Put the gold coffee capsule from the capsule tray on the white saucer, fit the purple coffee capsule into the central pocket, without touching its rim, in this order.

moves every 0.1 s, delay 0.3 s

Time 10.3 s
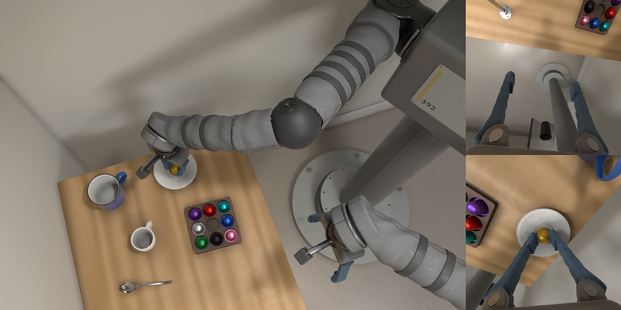C569 R461800354500600500413500550031e531692339 L554752290500600500469500595124e630692253

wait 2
R500491500
R501481498
R506470487
R512466473
R520474456
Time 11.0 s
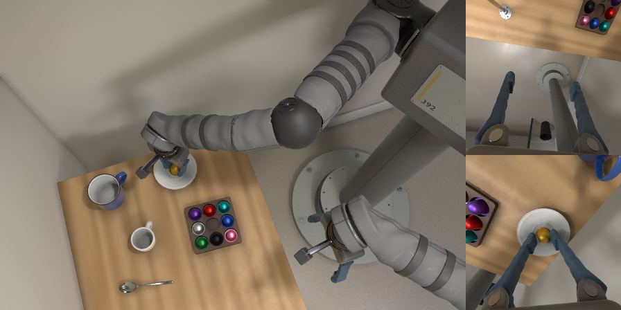C569 R461797354500600500413500550031e532690339 L554752290500600500469500595124e630692253

R525486446e533495480
R528496439e534502479
R528500438e532506481
R524506448e525510485
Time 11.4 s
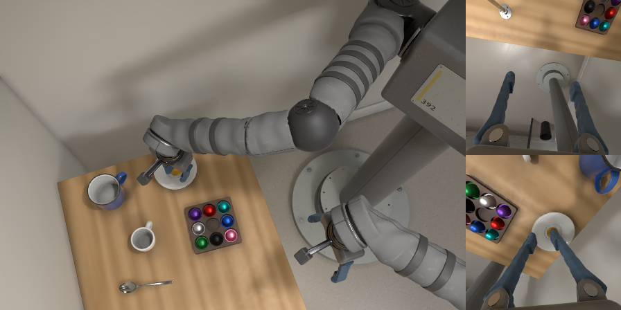C569 R467789342500600500413500550031e541686333 L554752290500600500469500595124e630692253

R518512461
R511515477
R505513488
hold
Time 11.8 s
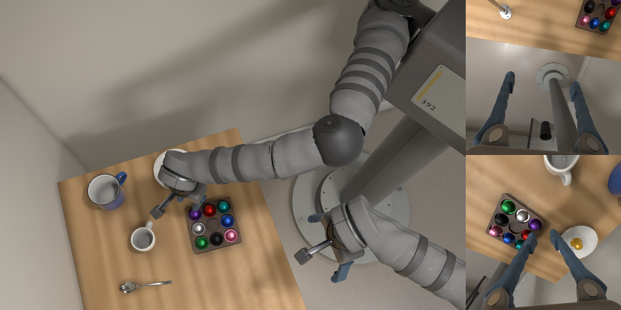C569 R475790324500600501413499550031e550688328 L554752289500600500469500595124e630692253

R500504499
hold
hold
hold
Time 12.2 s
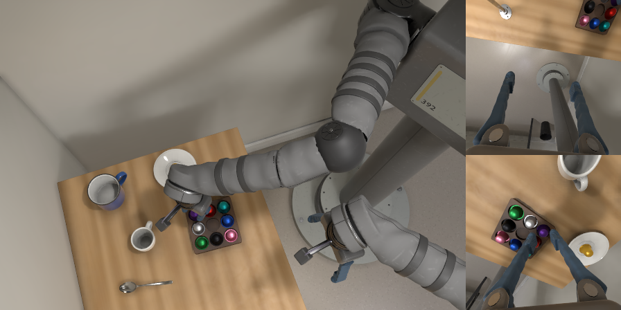C569 R476794321500600500413500550031e551691327 L554752290500600500469500595124e630692253

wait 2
R500504500
R500508500
R500514500
R500516500
R500515500
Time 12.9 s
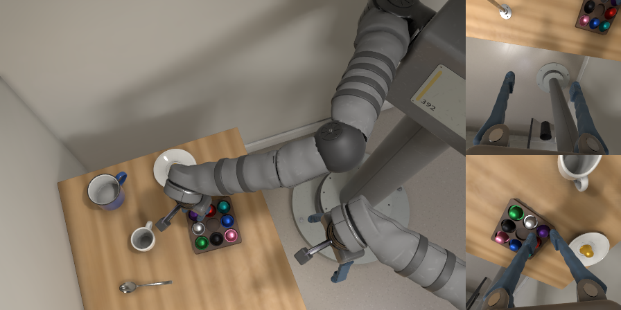C569 R476795321500600500413500550031e550692327 L554752290500600500469500595124e630692253

R500511500
R500507500
hold
hold
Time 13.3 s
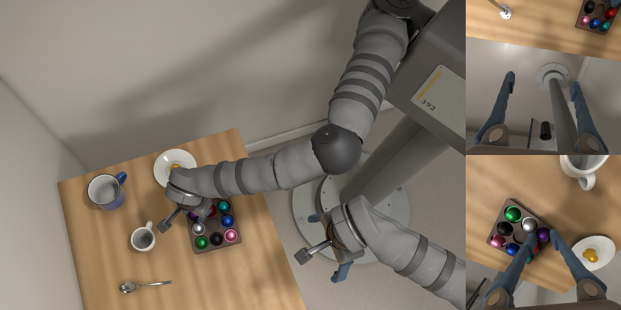C569 R476800321500600500413500550031e549695327 L554752290500600500469500595124e630692253

R500500500500500500490
hold
hold
hold
hold
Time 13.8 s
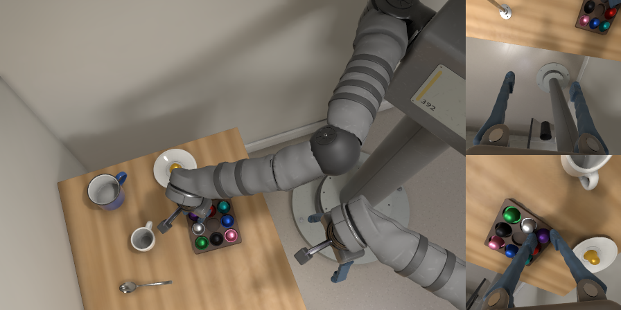C569 R476801321500600500413500550031e549696327 L554752290500600500469500595124e630692253

hold
hold
R500500500500500500496
hold
hold
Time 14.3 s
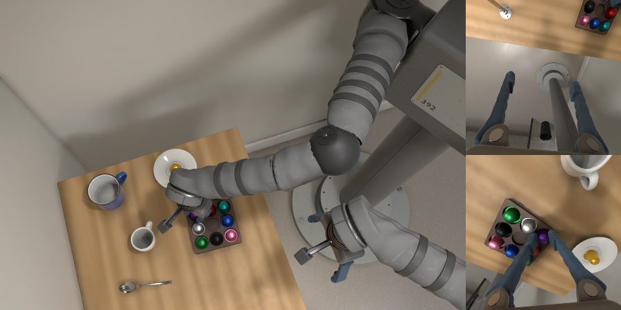C569 R476800321500600500413500550024e549696327 L554752290500600500469500595124e630692253

R500495500
R500488500
R500480500
R502475499
R510476494e512481497
R521481488e517475497
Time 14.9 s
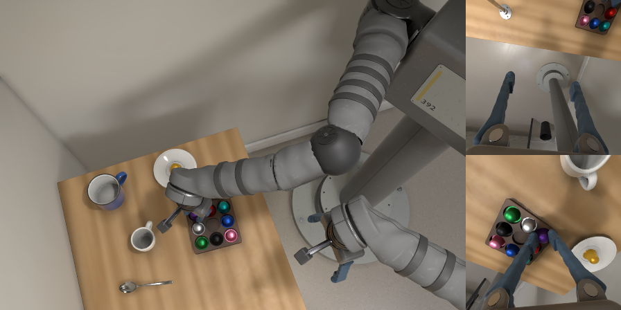C569 R476798321500600500413500550023e550694327 L554752290500600500469500595124e630692253

R531490482e517469499
R534499481e513469501
R527510484e506482502
R516518490
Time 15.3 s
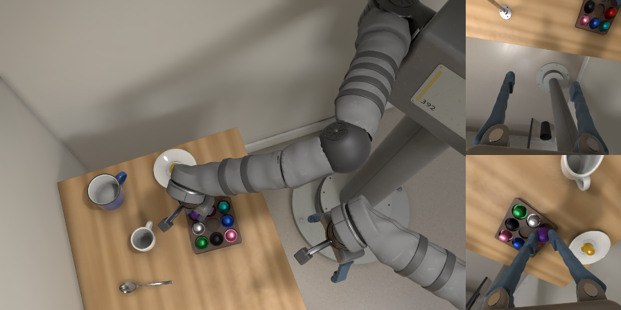C569 R480791318500600500413500550023e555686326 L554752290500600500469500595124e630692253

R507519496
R502515499
R500508500499500500500
R500504500
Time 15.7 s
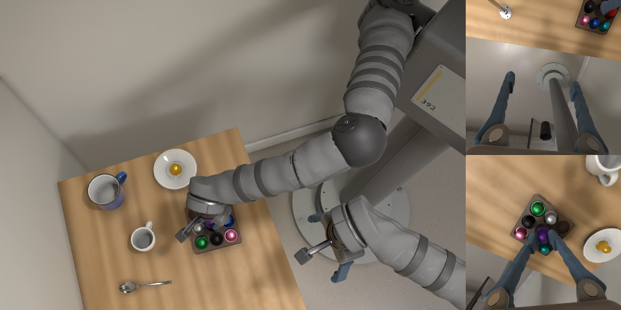C569 R488794314500600501413500550023e556683326 L554752290500600500469500595124e630692253

hold
hold
hold
hold
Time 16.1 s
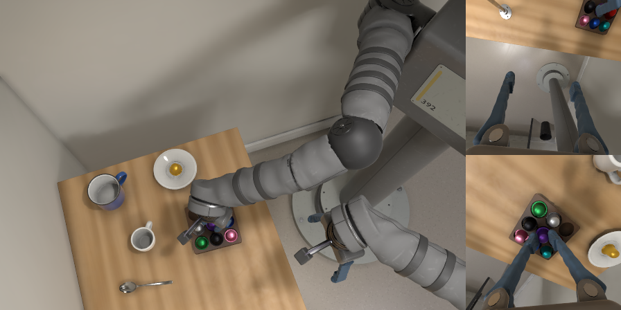C569 R489797313500600500413500550023e556684326 L554752290500600500469500595124e630692253

hold
hold
R500500500500500501500
R500501500499500501500
hold
R500500500499500501500
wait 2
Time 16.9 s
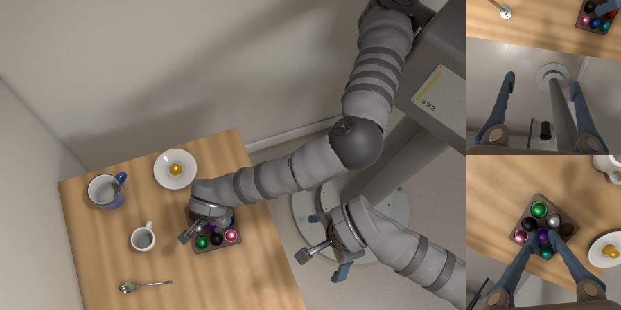C569 R489797313499600499413500550023e556684326 L554752290500600500469500595124e630692253

hold
R500501500
R500503500
R500505500
R500507500
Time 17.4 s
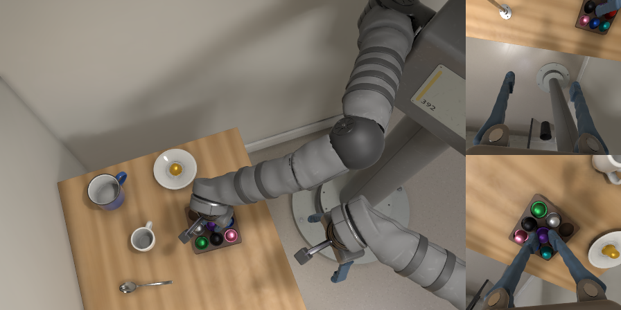C569 R489797313499600499413499550023e557683326 L554752290500600500469500595124e630692253

R500507500
R500507500
R500505500
hold
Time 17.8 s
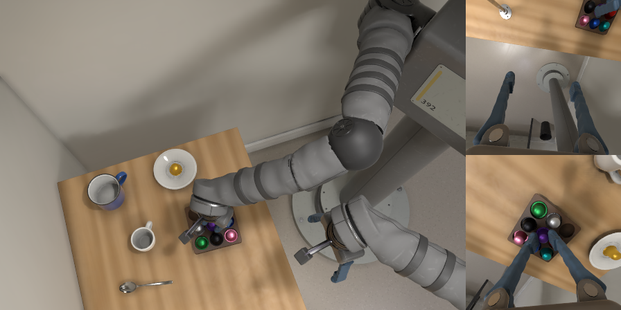C569 R489799313499600499413499550023e556685326 L554752290500600500469500595124e630692253

hold
hold
R500500500500500500510
R500500500500500500507
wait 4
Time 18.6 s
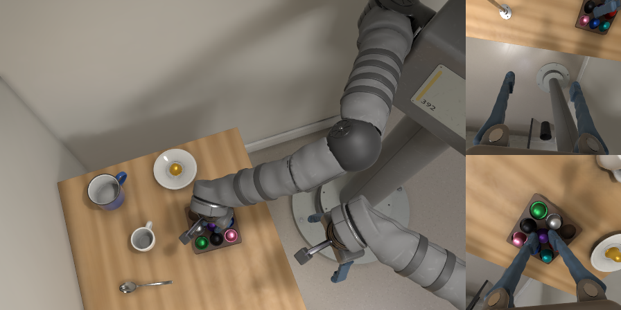C569 R489800313499600499413499550023e556686326 L554752290500600500469500595124e630692253

R500497500
R500491500
R500480500
R499468501e501474506
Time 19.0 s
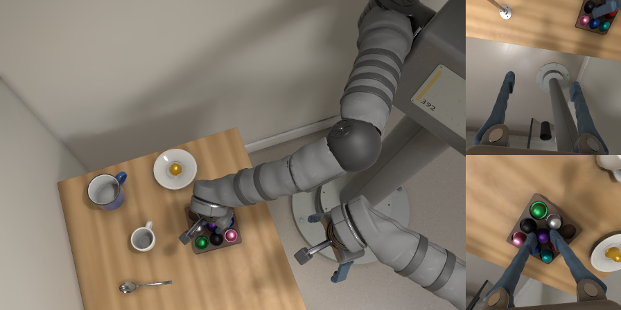C569 R489800313499600499413499550031e556686326 L554752290500600500469500595124e630692253

R495459504e499468509
R488454510
R483457516
R479465519
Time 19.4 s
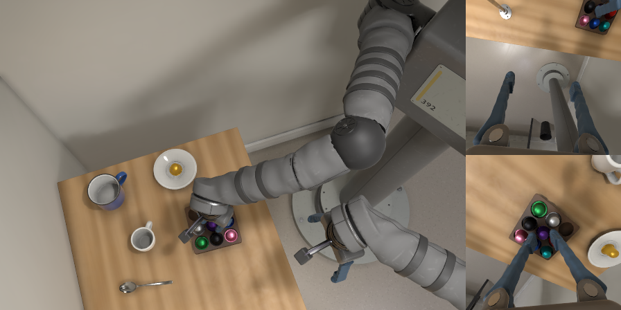C569 R489793314498600499413499550031e557678327 L554752289500600500469500595124e630692253

R481476517
hold
hold
hold
